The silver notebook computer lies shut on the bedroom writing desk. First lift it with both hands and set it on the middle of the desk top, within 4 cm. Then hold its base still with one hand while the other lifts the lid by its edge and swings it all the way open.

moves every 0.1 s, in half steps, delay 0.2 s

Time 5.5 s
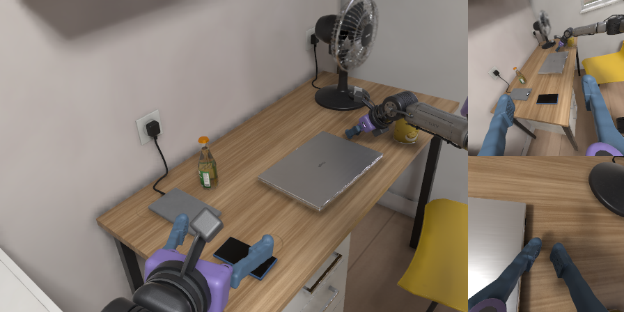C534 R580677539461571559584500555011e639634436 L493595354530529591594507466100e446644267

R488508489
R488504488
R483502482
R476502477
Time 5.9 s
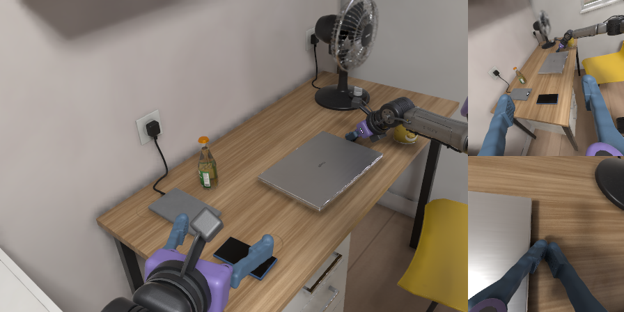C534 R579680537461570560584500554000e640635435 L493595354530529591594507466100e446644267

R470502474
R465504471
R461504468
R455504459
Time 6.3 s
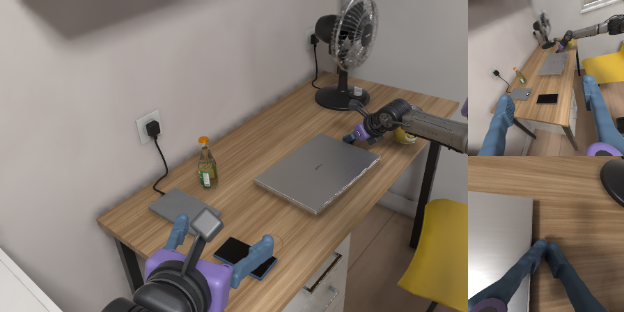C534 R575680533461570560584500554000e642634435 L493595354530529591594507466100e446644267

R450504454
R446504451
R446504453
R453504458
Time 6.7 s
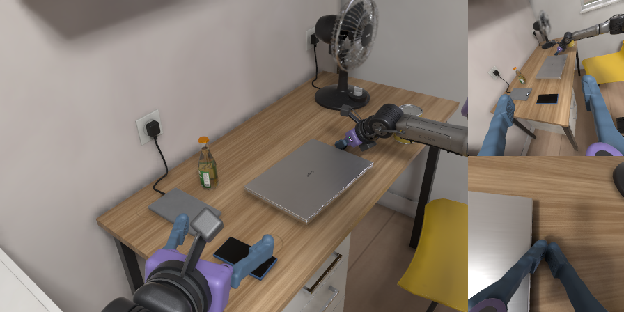C534 R568680526462570560584500554000e643634434 L493595354530529591594507466100e446644267

R462504464
R472504474
R479504482
hold
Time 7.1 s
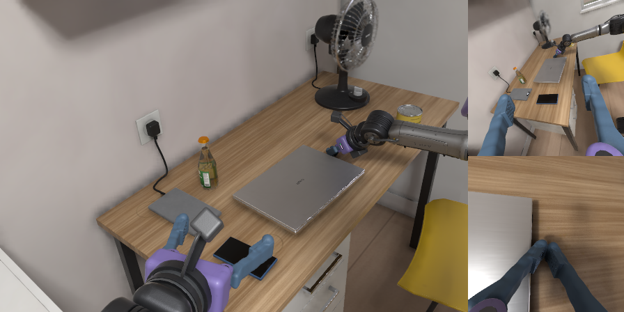C534 R560680518462570560584500554000e643635434 L493595354530529591594507466100e446644267

hold
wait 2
L502500502500502498500
L509500508501504494500
L517500516502508490500e502506511
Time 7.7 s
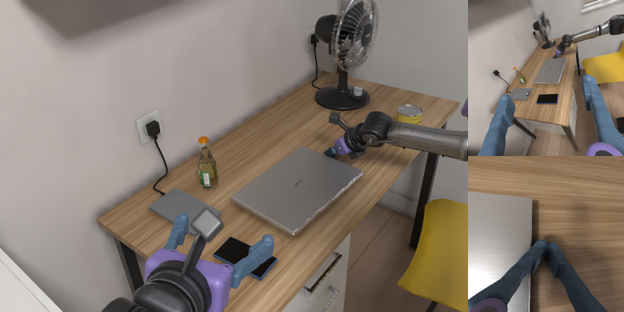C534 R559680518461570560584500554000e643635434 L493595354530529591594507466100e446644267

L526498525503514484500e503508515
L534496533502518478500e505512525
L543496539503522472500e508516530
L548494544505524466500e512520535
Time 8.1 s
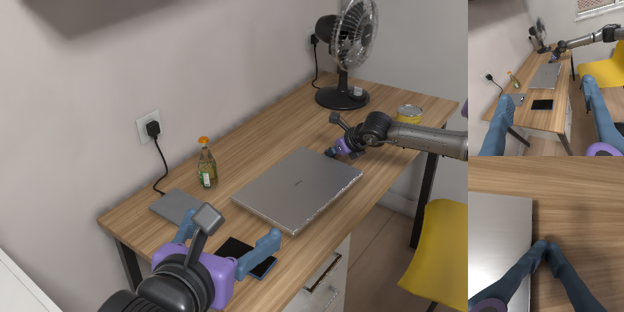C534 R559680518461570560584500554000e643635434 L498595358541524588591499458100e447646272

L551494551506524460500e515522538
L552492555504524456500e518524542
L551492561502522449500e521526547
L552496567500520445500e525530550
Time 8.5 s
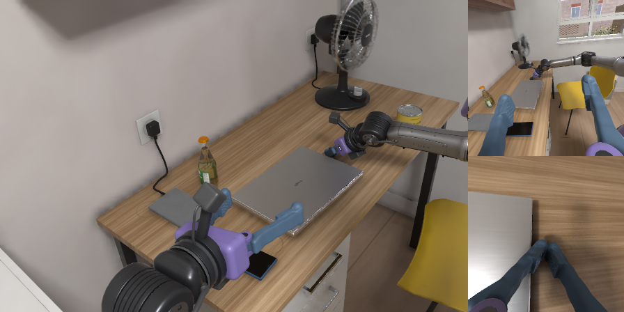C534 R559680518461570560584500554000e643635434 L507594368558510581581480444100e449649278

L549502573499516441500e531530551
L546508580496512438500e535530552
L542520588491508439500e540530555
L541536594488502438500e543530553
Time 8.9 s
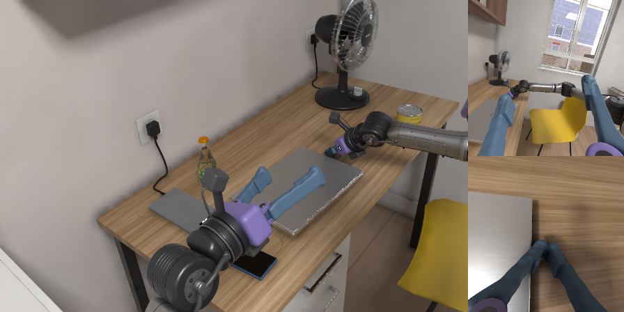C534 R559680518461570560584500554000e643635434 L519593383569483570557452433100e455655289

L542552598483496440500e545526552
L542570596478492445500
L543588592475486450500e552522547
L546604586472482454500e552518545
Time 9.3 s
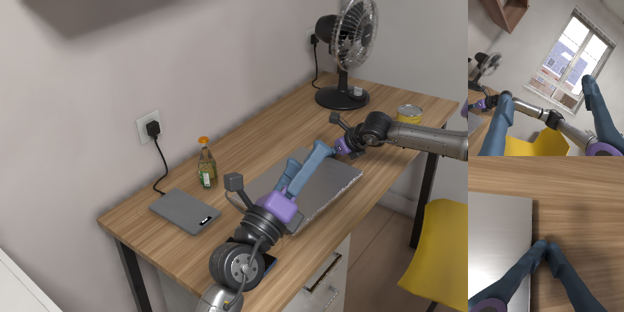C534 R559680518461570560584500554000e643635434 L529602406554457573522424439100e468663305

L550618577469478461500e552514545
L551626563469476470500e553510543
L550630548470474476500e554508539
L548626534471472482500e554508535
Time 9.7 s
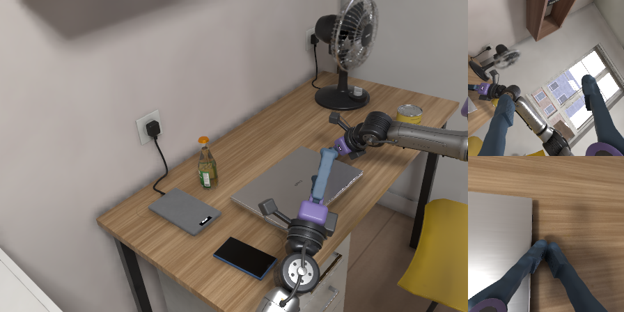C534 R559680518461570560584500554000e643635434 L540626425529460587501409458100e480668315

L545620519472472488500e555508531
L541612508473472493500e552506526
L535602497476474497500e548502524
L529590489480476500500e545502521
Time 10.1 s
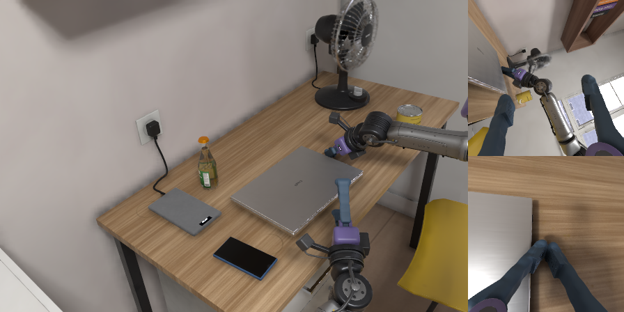C534 R559680518461570560584500554000e643635434 L551653431505477597496403477100e493670322

L523574486483478503500e542502516
L519560485485480503500e536502513
L515548485489484504500e530500512
L511538486491486504500e525500509
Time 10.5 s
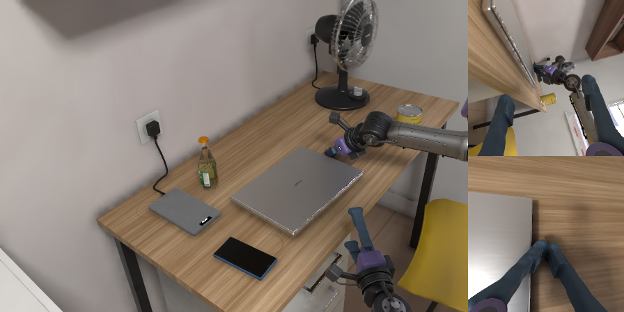C534 R559680518461570560584500554000e643635434 L557672429488491599500400491100e502671325

L506528489493488503500e519500506
L504516491496494501500e511500504
L501508496498498502500
hold
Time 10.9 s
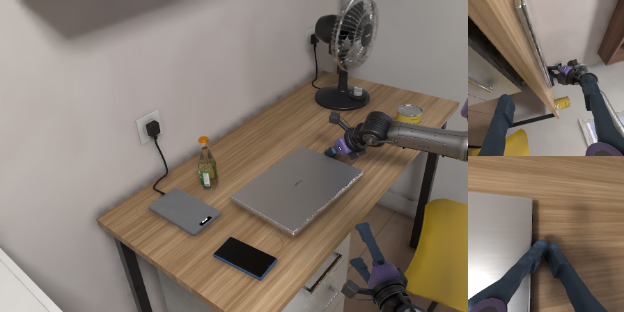C534 R559680518461570560584500554000e643635434 L559680426478496597503400497100e506671327

L500500500
hold
hold
R491496494 L500500500500498500460
R493488497 L500498500500498500460
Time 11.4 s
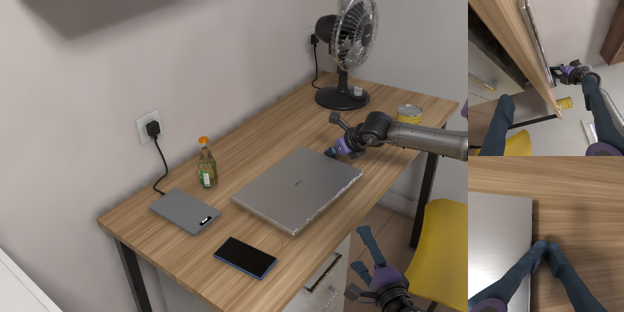C534 R559680518461570560584500554000e643635434 L559680425478497597503400497100e506671327

R491474496 L502496500500500500460
R488466498498496500500 L502496500500500500460
R478466500496496497500 L502498500500500500460
R458472496496494497500 L502498500500500498460
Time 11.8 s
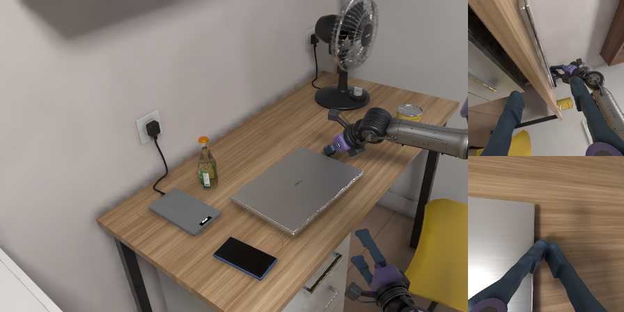C534 R558675517461571558583500556000e642634435 L560680426477497597504400497054e507671327

R433482487497492495500 L500498500500500498460
R416492482495492495500e431498517
R404498479493490495500e419496517
R400502479491490494500 L500502500
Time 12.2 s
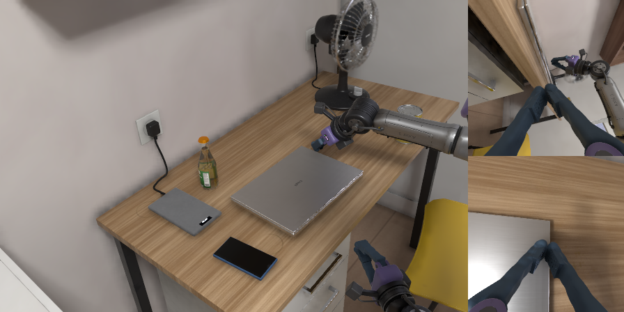C534 R544671515460574554580500560000e631633438 L560679426477497597503400497000e507670327

R397502476491490494500
R397500476493490495500
R403504477495490495500
R410506479493490495500
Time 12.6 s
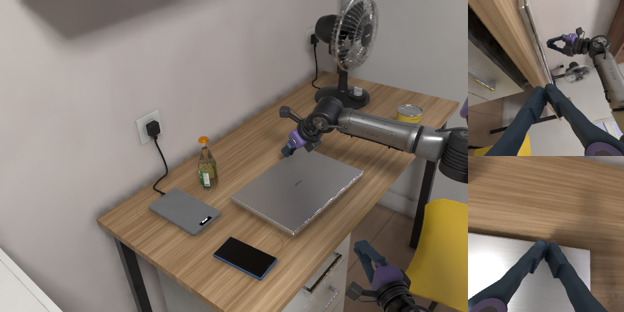C534 R522671509459579545575500567000e610633439 L560680426477497597503400497000e507671327

R428512482493492495500
R448518486495494495500
R471526490497496495500
R491528494499498496500
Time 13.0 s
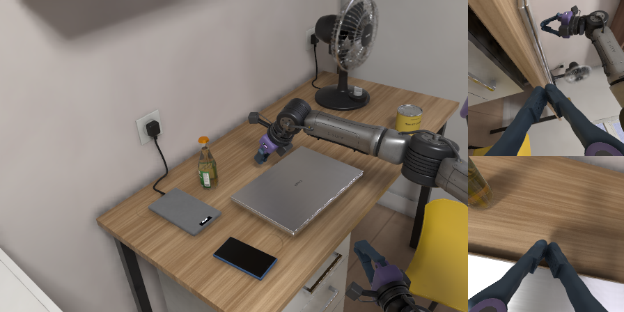C534 R505674505460583538570501571000e591632435 L560680426477497597503400497000e507671327

R503526493496500497500
R508522491496500497500
R510514490497500495500
R512506488495500495500
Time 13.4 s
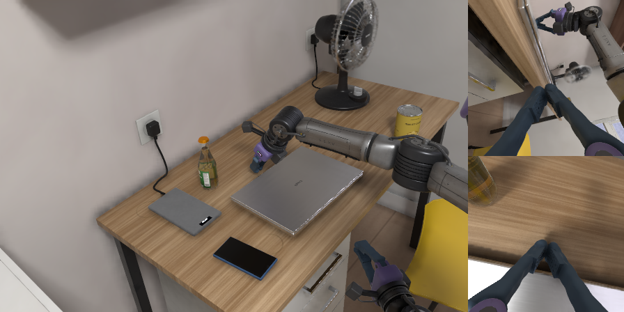C534 R504679503462585536570500572000e589633435 L560680426477497597503400497000e507671327

R512500488494500497500
R513500486495498495500
R513502484495498493500
R518504479493496493500
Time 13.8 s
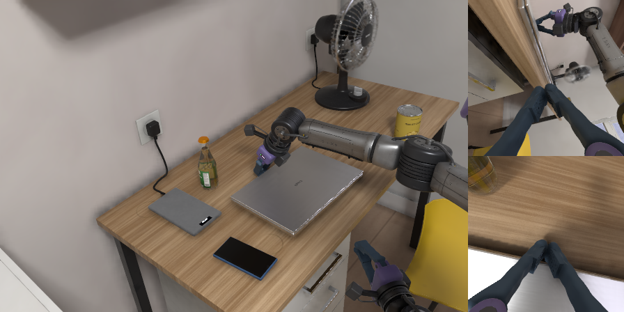C534 R507680501465588533569500572000e592633435 L560680426477497597503400497000e507671327

R528504473490496490500
R533502468488496488500
R538502463488494488500
R543500459487494485500
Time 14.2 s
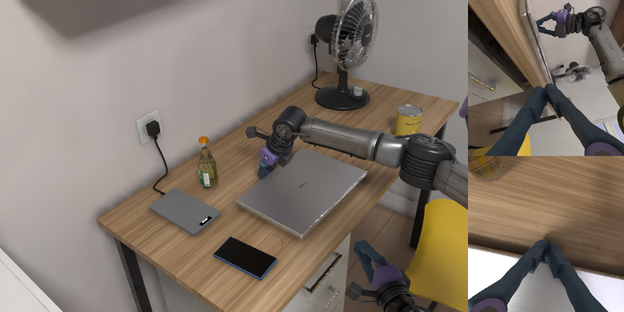C534 R510680497469591528568500574000e593633436 L560680426477497597503400497000e507671327

R541502459489496486500
R538502461490496488500
R535500468491496492500
R530500473493496493500
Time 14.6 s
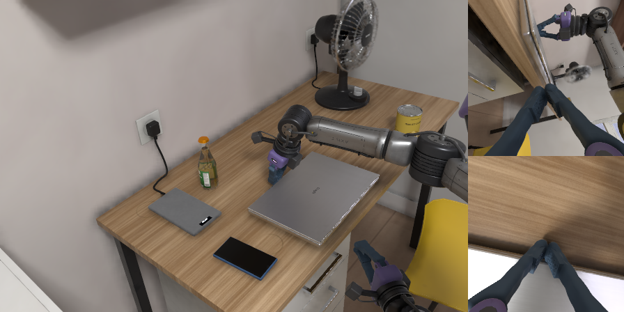C534 R518681488477595520564500577000e601633438 L560680426477497597503400497000e507671327

R516500481
R503500484496500497500
R487498481
R472498474
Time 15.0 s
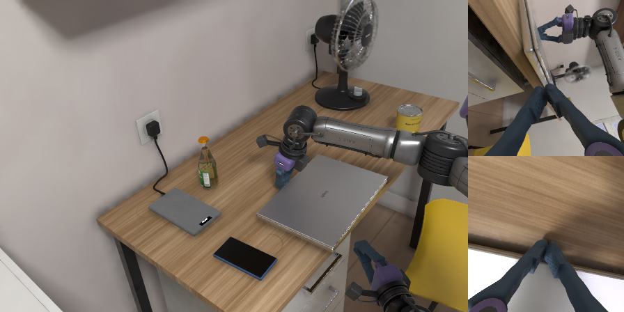C534 R521681485479596517563500578000e604633438 L560680426477497597503400497000e507671327

R462498466
R459500459
R456500453
R459500451
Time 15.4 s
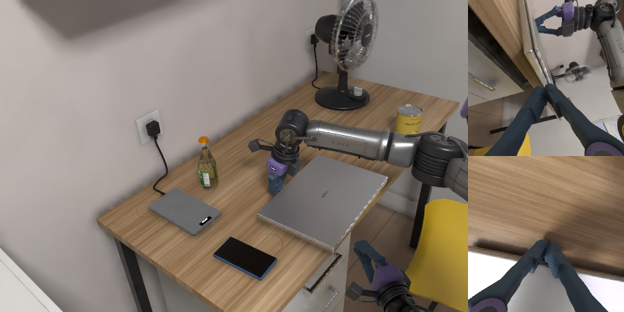C534 R515681478480597516563500578000e600633438 L560680426477497597503400497000e507671327

R465500459
R476500469
R484500479
R492502486
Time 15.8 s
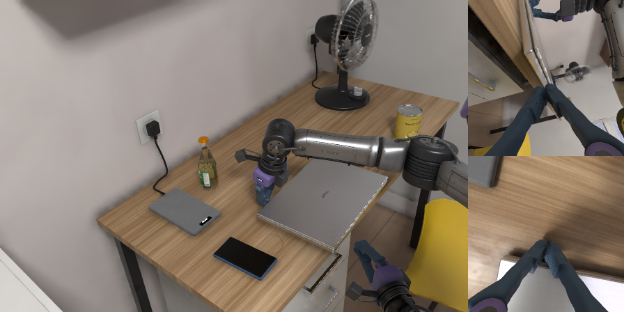C534 R506681468480597516563500578000e594634436 L560680426477497597503400497000e507671327

R497502493
R498500498
hold
hold
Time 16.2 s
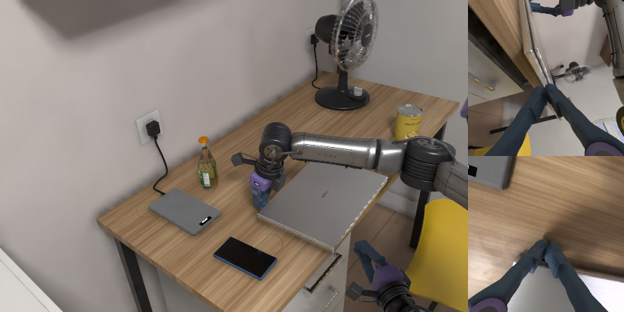C534 R505681466480597516563500578000e593634436 L560680426477497597503400497000e507671327

R502500500 L495500503
R505500497 L490500508500498500500
R507500495 L487500516
R509500494 L484500517
R510500492 L485500513
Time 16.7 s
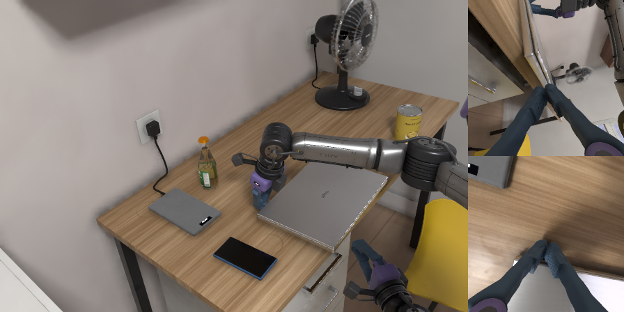C534 R506681465480597516563500578000e594634436 L558680427476497597503400497000e507671327

R512502490 L488500510
R514502491 L490500510
R512502490 L492500511
R512502490 L489500512
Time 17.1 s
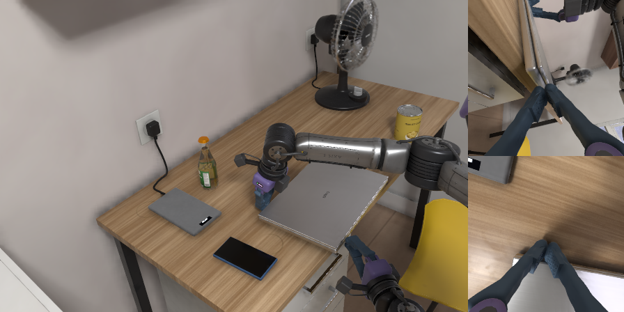C534 R507680464479596517563500578000e596634437 L555680430476497597503400497000e506670328

R514502491 L483500515
R516504489 L478500520500496502500
R516504489 L473498523500496502500
R517504487 L469496524498496500500
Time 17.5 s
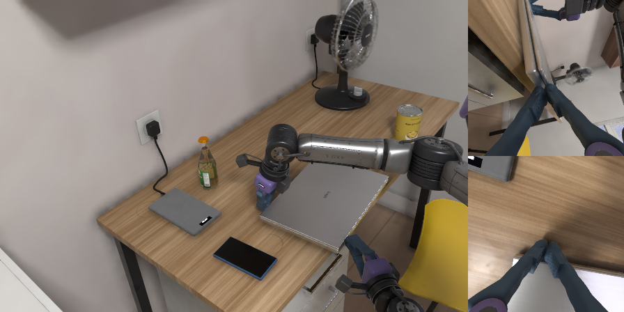C534 R507680464478596517562501578000e598634437 L556680430477497597502400498000e506670328

L467492524498496498500
L465486522498494498500e488482508
L463482521496494497500
L465482522496494497500
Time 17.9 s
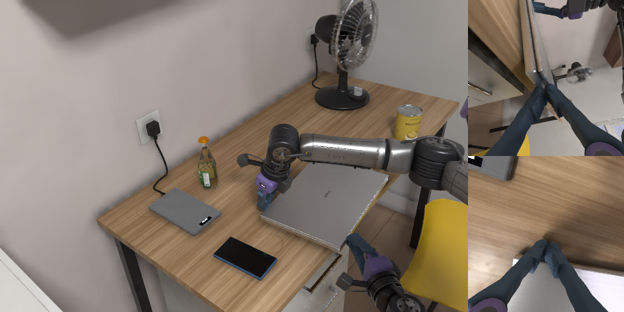C534 R508680464477596517562501578000e598634437 L557679431478500598499400500000e506669329

L465484522496494497500
L465486522498494498500
L464490519498494498500
L464494519
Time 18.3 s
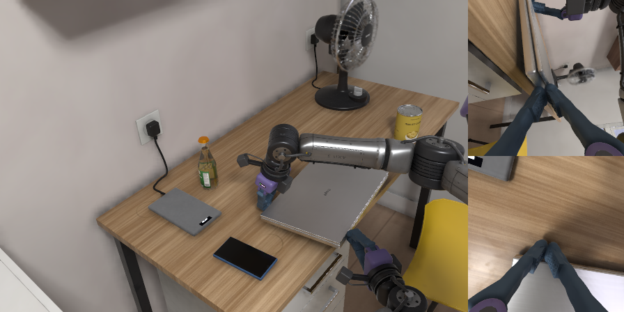C534 R508680464477596517562501578000e598634437 L557676431478505597496400504000e505668329

hold
hold
L466498520501494504540
hold
L464500519502494502500
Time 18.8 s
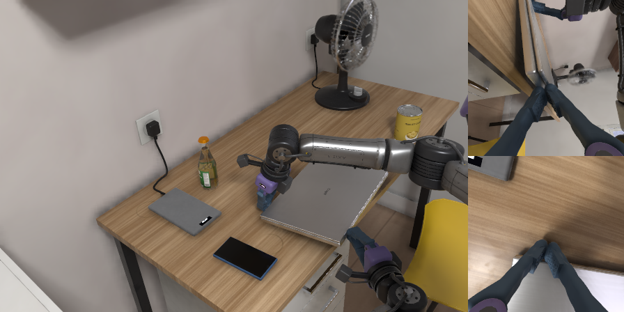C534 R508680464477596517562501578000e598634437 L557675431478506597494400505000e505667329

L464500519
hold
R515504487
hold
